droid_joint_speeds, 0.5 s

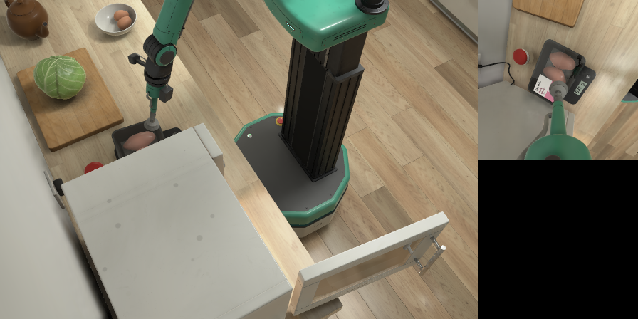R joints -8 50 4 96 2 15 -108, 581 78 160, 25 4 -97, -88 -41 -24, 40. Torso joints 926. Camera 795 978 1404, -26 -46 -85, -87 49 0

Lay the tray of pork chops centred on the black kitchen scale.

[0.00, -0.01, 0.00, 0.01, 0.00, 0.00, 0.00, 0.00, 0.000]
